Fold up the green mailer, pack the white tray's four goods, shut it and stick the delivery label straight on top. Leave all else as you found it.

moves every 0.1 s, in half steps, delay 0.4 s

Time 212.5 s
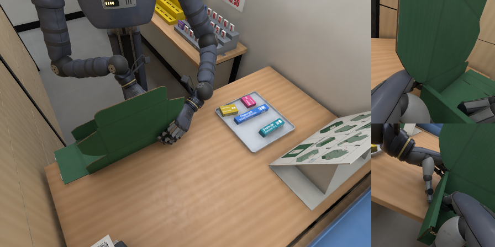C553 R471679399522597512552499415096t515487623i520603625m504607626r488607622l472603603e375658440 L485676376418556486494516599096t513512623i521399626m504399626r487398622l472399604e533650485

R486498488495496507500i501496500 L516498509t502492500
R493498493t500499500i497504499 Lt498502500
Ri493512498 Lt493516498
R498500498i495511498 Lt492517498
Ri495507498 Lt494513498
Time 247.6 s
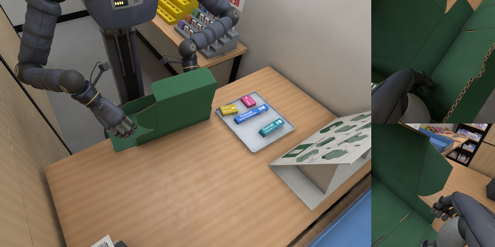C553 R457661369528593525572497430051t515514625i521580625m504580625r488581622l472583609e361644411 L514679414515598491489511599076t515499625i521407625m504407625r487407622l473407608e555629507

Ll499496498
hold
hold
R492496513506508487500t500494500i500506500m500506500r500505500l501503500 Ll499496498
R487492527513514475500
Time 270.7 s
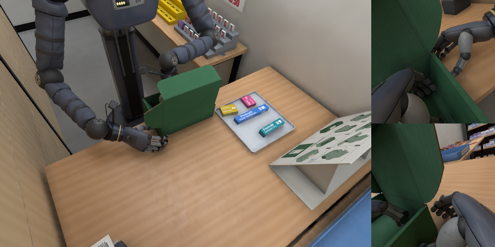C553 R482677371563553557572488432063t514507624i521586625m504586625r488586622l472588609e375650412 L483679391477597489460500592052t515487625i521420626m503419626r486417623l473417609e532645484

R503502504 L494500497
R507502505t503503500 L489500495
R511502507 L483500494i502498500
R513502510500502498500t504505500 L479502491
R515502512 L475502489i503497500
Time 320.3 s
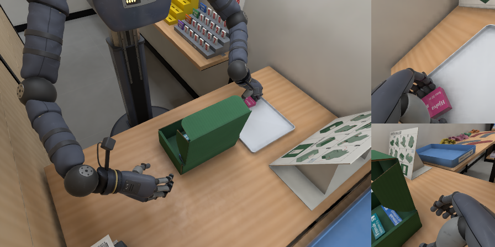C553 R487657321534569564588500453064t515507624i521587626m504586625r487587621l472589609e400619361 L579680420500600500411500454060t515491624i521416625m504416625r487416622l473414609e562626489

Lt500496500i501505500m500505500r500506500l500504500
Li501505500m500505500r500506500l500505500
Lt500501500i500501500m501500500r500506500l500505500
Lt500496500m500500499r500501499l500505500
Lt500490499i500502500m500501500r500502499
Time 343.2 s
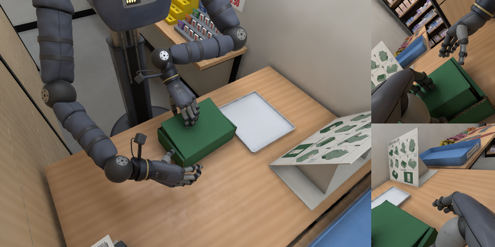C553 R508665336546556569583500445091t515495624i522602626m504602625r487603621l472602604e409628369 L503660375515597480442524577056t515487624i521417625m504414625r487419622l473417609e552621445

L500500500500500500500i500507500m500506500
Lt500496500
Lt500499500i500505500m500504500r500509500l500509500
L499504503t500502500i500503500m500502500
R502502499 L498510505t500501500i500504500m500503500r500509500l500508500
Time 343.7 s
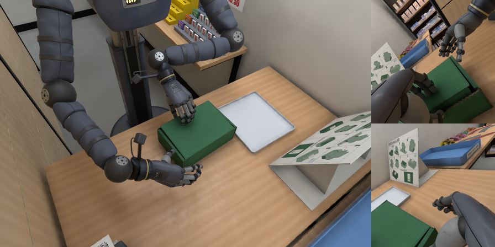C553 R508665336546556569583500445092t515495624i522602626m504602625r487603621l472602604e409628369 L502662377517596477442529576034t516475623i521427625m504424625r487424622l473422609e550622446

L498516507499500498500t500504501i500497500m500498501r500494500l500493500
L498522507m500497500
L501526502499500498500t499508502
L507528495t499506501i500501500m500502500r500501500l500502500
L509518490t500505500i500498500m499499500r500499500l500499500
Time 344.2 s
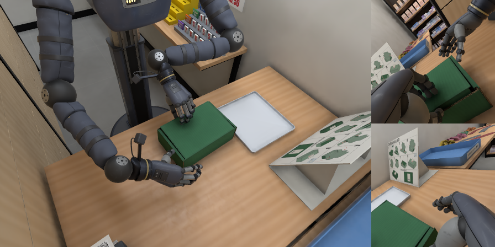C553 R508665335546556569583500445092t515495624i522602626m504602625r487603621l472602604e409628369 L501662377517596476442529576029t516473623i521430625m504428625r487433622l473431609e550622446

L507526495i500496501l500499500
L504528499i500494501m499497501
L501500497503500501500
L503498497503500501500i501497500m500501501
Li500499500
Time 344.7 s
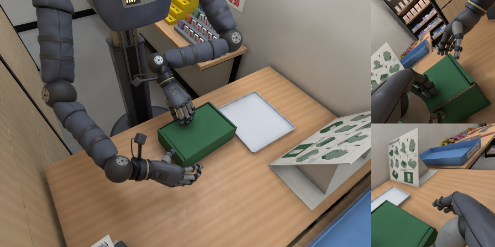C553 R508665336546556569584500445092t515495624i522602626m504602625r487603621l472602604e409628369 L502665377519595474443532576035t515479624i521429625m504427624r487426622l473424609e550623447

Li500501500
Li500502500
L502506499m500500501
L504520499503500501500
L503530501505500502500
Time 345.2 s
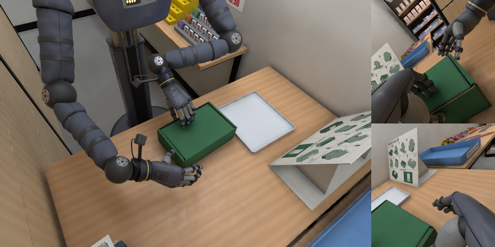C553 R508665335546556569583500445093t516494624i522602626m504602625r487603621l472602604e409628369 L502666377519595474443533575042t515482624i521423625m504425625r487424622l473423609e549624447

L503532503
hold
Li500502500
Li500503500m501501503
hold
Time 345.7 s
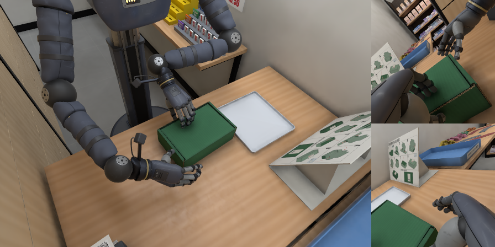C553 R507664336546556569584500445092t515495624i522602626m504602625r487603621l472602604e409628369 L502666377519594473443533575042t515482624i521424625m504424624r487424622l473423609e549624448

hold
Li500504500
Lm500502504
Rt499501500
Li499505500
hold
Lm500502504
hold
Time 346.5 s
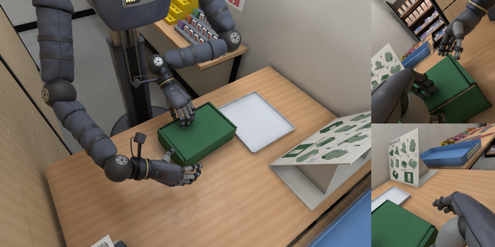C553 R507664336546556569584500445092t516495624i522602626m504602625r487603621l472602604e409628369 L502666377520594472443535575042t515482624i521424626m504424624r487424622l473423609e549624448

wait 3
Li501502499
hold
hold
Lm501502503
Li500499500
hold
hold
Li500499500
Lm500502503
Li500499500
hold
L503530503t500503500i500496500m500499503r500497500l500497500
L501520504m500498503
Rt500501500 L500508506t500503500i500496500m500497503r500496500l500496500e506494500
L500494506m500498502
L500480506m500499501
L496462508m500499499
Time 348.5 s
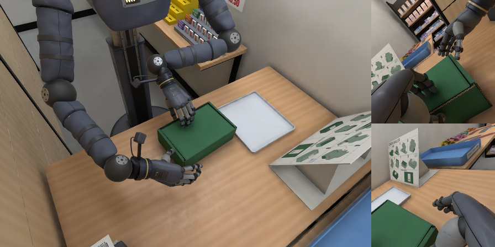C553 R507664336546556569583500445092t515495624i522602626m504602625r487603621l472602604e409628369 L502666377521594473443534575045t515483624i521423625m504423626r487423622l473421609e549624447

L493456509m500500498
L496474506
L498494501
Lm500500499
L500500500
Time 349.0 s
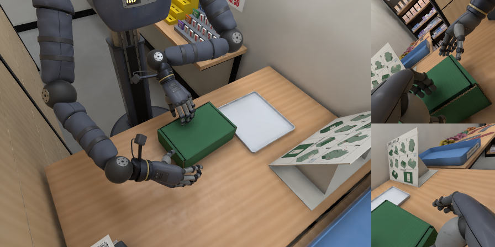C553 R508665335546556569583500445091t515495624i522602626m504602625r487603621l472602604e409628369 L501661379519595476443531576049t515485624i521421625m504420628r487420622l473418609e550623447

hold
hold
R501502502
Rt501500501
hold
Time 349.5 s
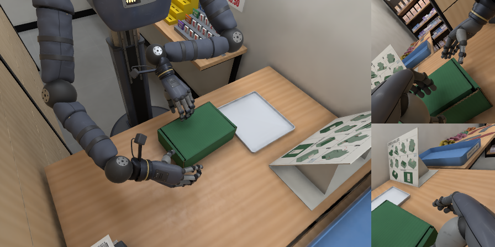C553 R508665335546556569583500445091t515496624i522602626m504602625r487603621l472602604e409628369 L500658379518595476443530576049t515485624i521421625m504421625r487420622l473418609e550623446

Rt501500500
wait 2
L521496505508504504500
L553488511517508511500e557470528
L573486514520510514500e574458541
Rt499497501 L578490517522510513500e570456547
Rt499497500 L578494515518508508500e558460549
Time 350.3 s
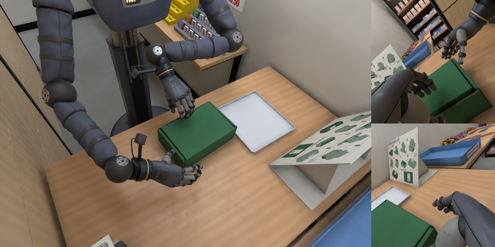C553 R508665336546556569584500445092t516495624i522602626m504602625r487603621l472602604e409628369 L500658379518595476443530576049t515485624i521421625m504421625r487420622l473418609e550623446

Rt499497500 L574500512515508505500e549462548
L574504510514508503500e544462546
L576508511513506502500e539464543
L577514508513506502500e532466542
L577520506513508502500e526468537
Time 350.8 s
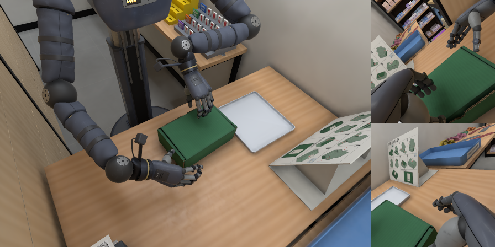C553 R508665336546556569583500445094t515492624i522602626m504602625r487603621l472602604e409628369 L520655384507600493448509585049t515485624i521421625m504421625r487420622l473418609e569611460

L556520503511506500500
L524520502
L503518501
L498518501
L498520501i500500501
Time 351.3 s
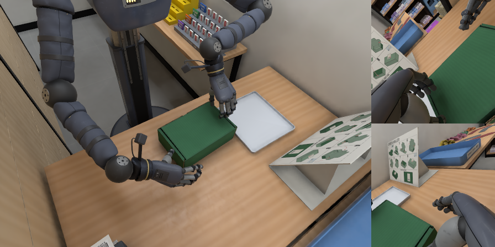C553 R508665336546556569583500445096t515491624i522602626m504602625r487603621l472602604e409628369 L539659386504600505453498588049t515485624i521421625m504421625r487420622l473418609e577603469

L499526503
L499526503i500497501
L499526504
Li500495501m500499502
Li500494501m500498502
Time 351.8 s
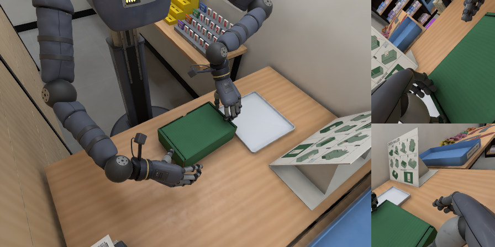C553 R508665336546556569583500445096t515491624i522602626m504602625r487603621l472602604e409628369 L542662386505600506454497589048t515485624i521423625m504421624r487420622l473418609e577603470

Li501493501
Lt500500501i501492501
hold
Lt500501501i501491501
Lm500498502
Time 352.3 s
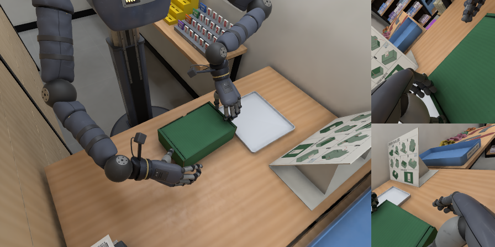C553 R508665336546556569583500445096t515491624i522602626m504602625r487603621l472602604e409628370 L542662386505600505454498589047t515485624i520424625m504422625r487420622l473418609e577604471

Li501490500
R493496487496502499500t500507501i499496500m500494500r500493500l500499501 Lt500502500m500497502
R470476464486506497500t500513501i499490500m500488500r500487500l500494503 Lt500502500i501490500
R449458442476510492500t500512500i500490499m500488500r500487500 Lt500502500
R440454434471510489500t500509499i500491499m500490500r500494500l500492503
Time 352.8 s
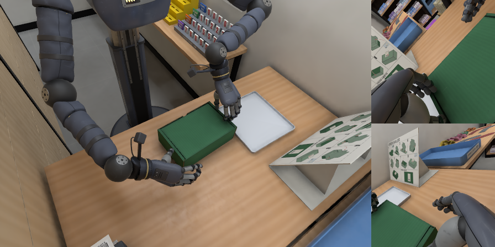C553 R508665336546556569583500445096t515491624i522602626m504602625r487603621l472602604e409628370 L542662386505600505454498589047t515485625i520424625m504421625r487420622l473418609e577603471

R443460436469510490500t500509500i500489500m500492500r500491500l500493503
R451476441469514492500t500512500i500487500m500488500r500488500l500488502 L501526504
R458488447471516496500t500501500i500499500m499500500r500493500 Lt500503500m500496502
R466498453471520497500t500506500i500498500m500499500r500495500l500491500
R473502454474522499500t500502500i500495500m500495500r500496500l500497500 Lm501495502
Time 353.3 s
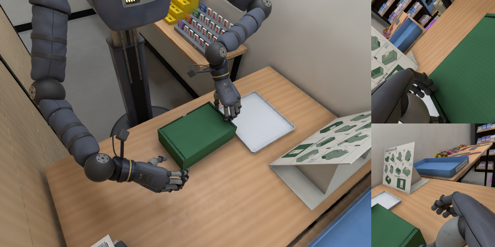C553 R496656323554565553579483441066t515506624i521588625m504587625r487589621l472593607e397626369 L542662386506600504454499589049t515485625i521420625m504422625r487420622l473418609e577604471

R479502459474522499500i500495500m500495500l500496500 Li501494501
R480502461472522499500t500504500i500496500m500495500
R479504465472524499500t500507499i500497500m500499500
R476504464472524499500t500501500i500499500m500499500e478508521 Lm500494501
R473504465472522499500t500500499m500499500
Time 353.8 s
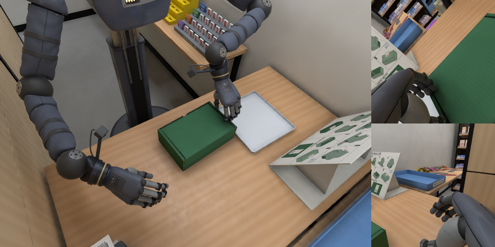C553 R486653309564573523566463435048t515515625i521578625m504579626r487577621l472580609e388627374 L542662386506600504454499589049t515485624i521420625m504422625r487420622l473418609e577604471

R466504465473522501500t500504500i500495500m500495500r500495500l500494500
R457506464477526506500t500504500i500495500m500495500 Li501495500
R451506464478526510500t500504500i500495500m500495500r500495500l500495500 Lm500495501
R442508463479526512500t500501500i500499500m500499500
R436514463479526512500t500506499i500496499m500498499 L501520504
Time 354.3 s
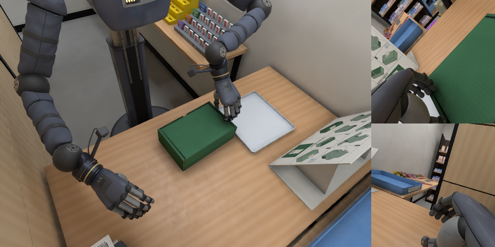C553 R478653298566575488552444435042t515519624i521575625m504576626r487575621l472578609e383630380 L542662386506600504454499589050t515486624i521420626m504421625r487420622l473418609e577604471

R431518463479526512500t500499500i500499500m500499500 L501504504
R426518461479526512500t500505499i500497499m500497499 L497488503503498501500i500496501
R419518463479528514500t500499500i500501500m500501500 L484480502490492497500t500499500i500499501
R423514470483524511500t500506500i500498500m500499500 L463476505480486492500i499504500m500502500
R457508486489514506500t501510498i500496499m500498499 L436480510476486492500t500498500i499505499m500504499
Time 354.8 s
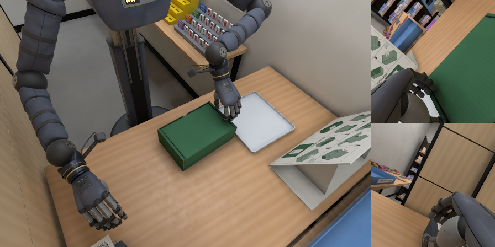C553 R461655288552574458541435436029t515525624i521568625m504570625r487569621l472572609e379633388 L542662387505600505454498589053t515487625i522418625m504419625r487420622l473418609e577604471

R485502495t500498501i500501501m500500501 L415484511476486492500m500504499e463544467
Rm500501501 L403492509478486493500e449554452
L409496507481488494500e443554453
Ri500501500 L446498504
L484500502497498499500
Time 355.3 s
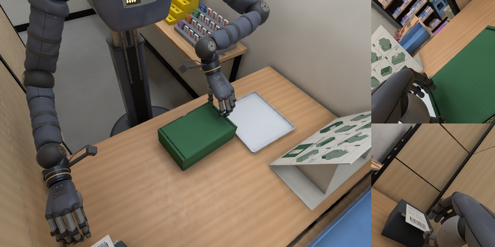C553 R444658280536570439535429439021t515531623i521566625m504568625r487569621l472572609e380636393 L534658388509599493447510584053t515487625i521419626m504418626r487420622l473418609e574608469

L501502502
hold
hold
R512526487
R523546475 L500500500
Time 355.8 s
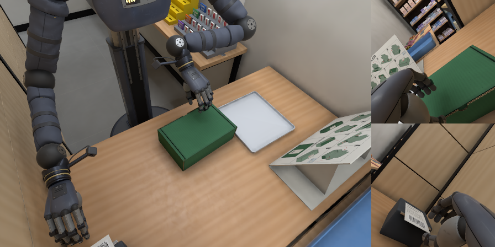C553 R444658280536570439535429439029t515525625i521568626m504569626r487569621l472572609e380636393 L517656389515597481441524577050t515486625i521420625m504420625r487420622l473418609e564618461

R523536468
R518516472
R512506479
R507502485
R505500490
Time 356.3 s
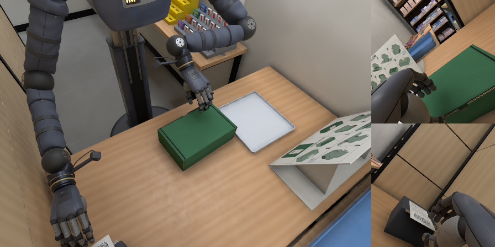C553 R446663277536571439535429439029t515525625i521569626m504569626r487569621l472572609e381634389 L517656389515597481441524577050t515486625i521420625m504420625r487420622l473418609e564618461

hold
R500500500
Rt500505500i500495500m500495500r500496500l500495500
Rt500506500i500494500m500494500r500495500
Rt500506500i500494500m500494500r500495500l501495500
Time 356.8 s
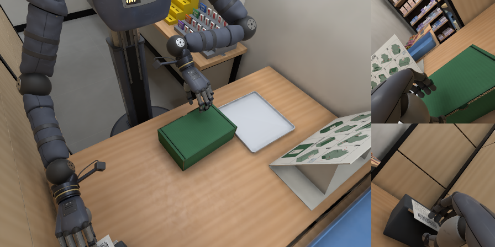C553 R450666271536570439535429439029t515525625i521569626m504569626r487569621l472572609e383631381 L517656389515597481441524577050t515486625i521420625m504420625r487420622l473418609e564618461

Rt500505500i500494500m500494500r500495500l501495500
Rt500505500i500494500m500494500r500495500l500495500
Rt500505500i500494500m500499500r500495500l500495500
Rt500505500i500497500m500500499r500495500l500495500
Rt500505500i500499499r500495500l500495500
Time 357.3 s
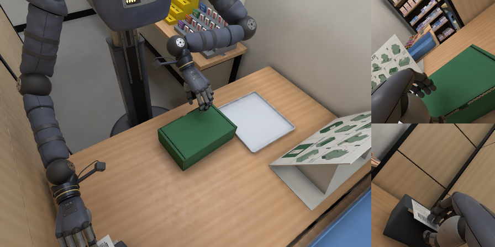C553 R450666271536571439535429439017t515531625i521562626m504563626r487564621l472566609e383631381 L517656389515597481441524577050t515486625i521420625m504420625r487420622l473418609e564618461

Rt500501500i500496499m500499500r500494500l500494500
Rt500507497i500492497m500497499r500495500
Rt501508497i500491498r500498499
Rt501509497m500497499r500497499l500498500
Rt501509497
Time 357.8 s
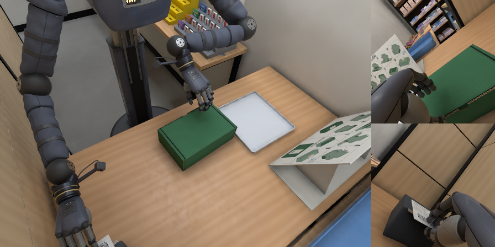C553 R450666272536570439535429439008t515537625i521559626m504561625r487557622l472558609e383631381 L517656389515597481441524577050t515486625i521420625m504420625r487420622l473418609e564618461

Rt501510497i499493498r501498499
Rt501511496i499492497m500498499r501497499
R500504500t501512496m500497499 L503498497500502500500t500496500i500504500m500504500r500505500l500503500
R502496499t501513496i499491497 L513488489504516501500i500505500m500505500l500504500
R501486497500498500500t501513495m500497499 L525476480511530500500t500496500i500505500m500505500r500506500l500504500
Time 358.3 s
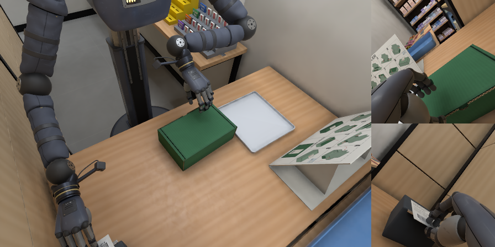C553 R450665272536570438535429439005t515538624i521556626m504558625r487554622l472553609e383631381 L517656389515597481441524577050t515486625i521420625m504420625r487420622l473418609e564618461

R500470500494498496500t501513495i499490496m500497499r500496498 L532470476511534502500t500496500i500505500m500505500r500506500l500504500
R499458503488500491500t502512496i500489496m500497499r501495498 L530470477511536502500t500496500i500504500m500505500r500506500l500504500
R495452510484500491500m500497499r500498499 L529470479511536502500t500496500i500504500m500505500r500506500l500504500
R491452522484500491500m500496499 L531470478511536502500t500495500i500504500m500505500r500506500l499504500e536438511
R485456548487500492500t500504499i499493497m500498499r500501501 L530468477511536502500t500495500i500504500m500505500r500506500l499504500
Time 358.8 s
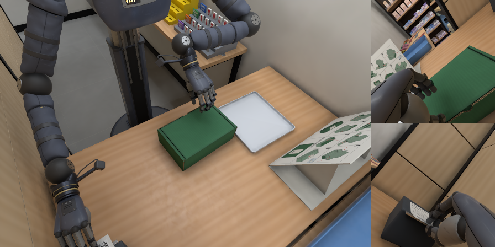C553 R450663271536569438535428441000t515542623i521555626m504556624r488554622l472553609e382631382 L521653386512598484453519586041t515482625i521426625m504426625r487426622l473422609e571610463

R476462575489500493500t500504498 L529472479511532500500t500495500i500504500m500505500r500506500l500505500
R468466590489500493500t500506498i498492497m501498499 L517482488506520500500t500495500i500504500m500505500r500506500l500505500
R468472588492500494500t501508497i499491497m501497499r500499500 Lt500494500i500504500m500505500r500506500l500505500
R481484554t501509496i499491496 Lt500495500i500505500m500505500r500506499l500505500
R495496517t501510496i499490496m500496498l500499500 Lt500494500i500505500m500505500r500506499l500506500
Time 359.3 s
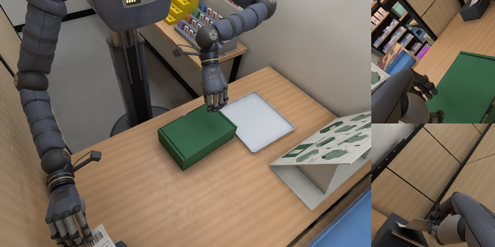C553 R447650279541558429529418450000t516544623i522553625m504555624r488551621l472553609e376634393 L529645380506600493485508599026t515475625i521432625m504434625r487436622l472429609e580595466

Rt501508497i499492496 Lt500494500i500505500m500505500r500506500l500506500
Rt501505499i499493498m500497499 Lt500494500i500505500m500506500l500506500
Lt500494500i500505500m500506500l500506500
Lt500494500i500505500m500505500l500506500
Rt501506498i500492497m500497499l500499500 L499498503t500495500i500505500l500505500
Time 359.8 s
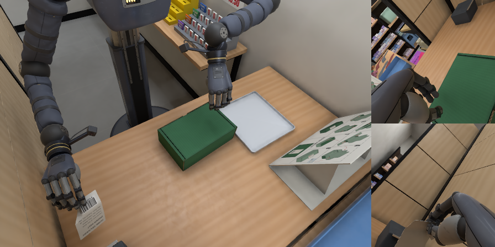C553 R442645294543553427527415454000t515544622i521553625m504555624r488550621l472553609e371636406 L530643379506600494491507599012t515468625i521439625m504441626r487444621l472436609e580594466

R501500502 Lt500498499i500503500r500501500
L501500502t500493498i500503499m500502499
L501500502t501489496i500505498m500503498
R500498500 Lt500491497i500504498
Lt500496499i500502499m500501500
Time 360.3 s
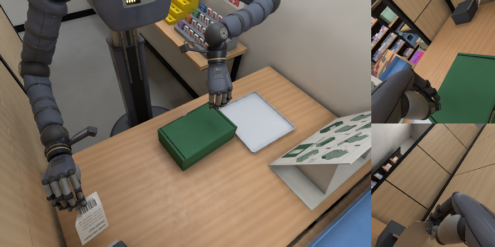C553 R442645293543553427527415454000t515543623i521552626m504555625r488550621l472551609e371635405 L530643379506600494491506599000t515459625i521446626m504449626r487449622l472446609e580594466

R514500516m501496498 Lm500501500
R540500547497500499500
R559500570
R566498576496500501500
R566496576 L515500495
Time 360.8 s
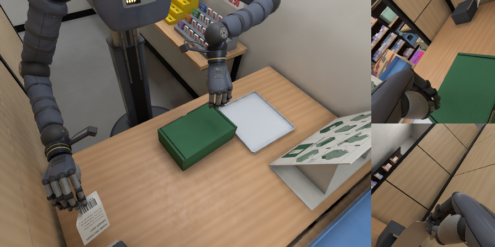C553 R442645294543553427527415454000t515543623i522552626m504555625r488550621l472551609e372637407 L530643379506600494491506599000t515457624i521446625m504450625r487449622l472447609e580594466

R563498575 L536504483
R564500573497498499500 L550506474
R564500573496498499500 L556506472
R565500574 L544502480
R565500574498500501500 L521500493
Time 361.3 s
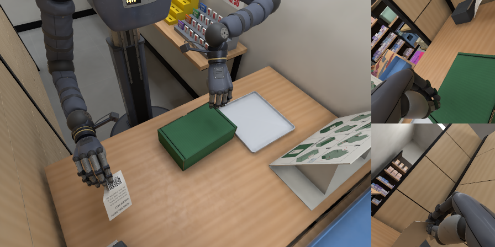C553 R459644313542552426527414456000t515543623i522552626m505555625r488550621l472551609e391645428 L532643378506600494491506599000t515457624i521446626m504450626r487449622l472447609e581593467

R563498575e535490556
R563498575497498499500e520488544
R565500574498498501500e514488538 L497500499
R565500574496498501500e508492527
R562500573e499494515
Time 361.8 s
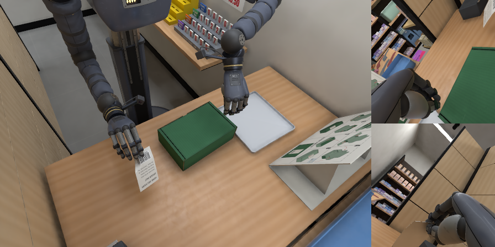C553 R476644333542550424527413458000t515543623i522552626m505555625r488550621l472551609e404645446 L542644373506600494491506599000t515457624i521446626m504450626r487449622l472447609e582591468

R562500573e495498504
R563500575497500499500e495502491
R565500574e498508482
R564498573498498501500t501508497i499492497e503510473
R564500573496498501500t501509497i498491497m500496498r500499500e509512467
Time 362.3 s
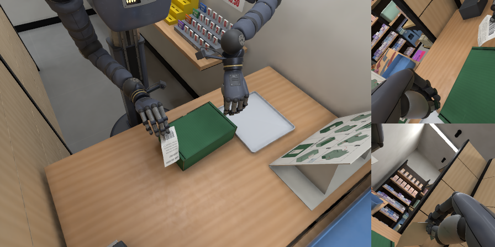C553 R494644354543548424528412460000t517543624i522552626m504554624r488550621l472551609e406642453 L542644373506600494491506599000t515457624i521446626m504450626r487449622l472447609e582591468

R548500557t501511496i498490496m500495498e511508473
R522500526t501512496e505504485
Rl500499500
Rt502507497i500493497m500497498
hold
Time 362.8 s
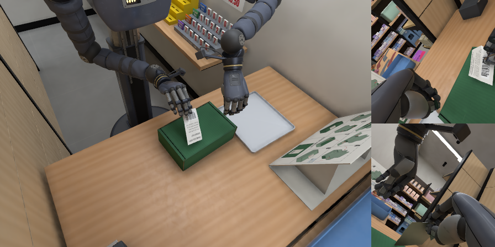C553 R510644372543546422528412463000t516543623i521552626m504554624r488550621l472551609e407644447 L542644373506600494491506599000t515457624i521446626m504450626r487449622l472447609e582592468

Rt502507498i500492497
hold
R499502498 L502500499
L501500497
hold
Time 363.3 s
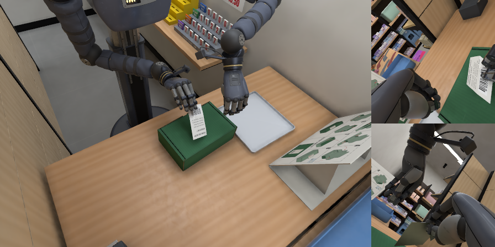C553 R513644376543546422528411463000t515542623i521552625m504553624r488549621l472550609e407645445 L542644373506600494491506599000t515457624i521446626m504450626r487449622l472447609e582592468

hold
hold
R500500500506502487500e498506482 L497510503
R498500501510504475500e496508465 L495518504
R498502501511506471500 L497514503
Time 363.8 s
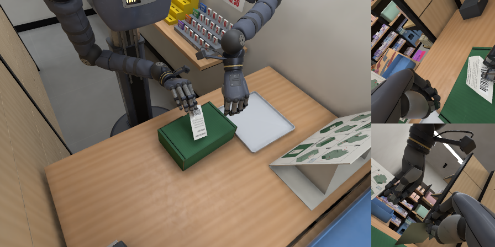C553 R513644375543546423528411463000t516543624i522552626m504553623r488549621l472550609e407645445 L542644373506600494491506599000t515457624i521446626m504450626r487449622l472447609e582592468

R499504503511506471500e503506473
R499502504511506473500e506508468
R499502503511506473500
R498504501513506470500
R498502501511506473500
